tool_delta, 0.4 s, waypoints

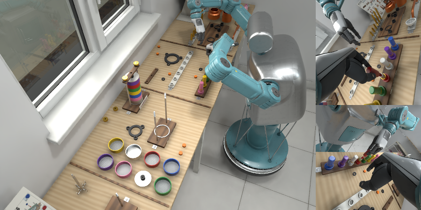R 212 995 1366, 0 100 0, 18 -1 -98, 25, tips 15 19 124, 15 74 125, 7 44 74. L 268 1029 1221, 0 100 0, 50 0 -86, 9, tips 15 -29 124, 15 -60 125, 6 -45 63. Base. Camera 1177, -4 76 64, 100 5 0

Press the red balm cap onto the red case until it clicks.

R500500500500500500501t500500500i500500500m500500500 L499497509500500500491t501485496i502514495m500500500 B500500500
